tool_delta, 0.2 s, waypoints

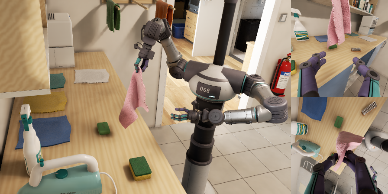R -4 416 1009, -28 96 -9, 65 26 72, 1, tips 0 -6 96, 8 7 97, -8 6 96. L 162 583 967, -92 15 36, 37 0 93, 50, tips 0 31 96, 8 -30 97, -8 -30 97. Camera 740, 3 47 88, 100 -6 0

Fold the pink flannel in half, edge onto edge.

R500499499500500500499t500502499i500498499m500499500 L500500500500500500501t500501500i500499500m500499500
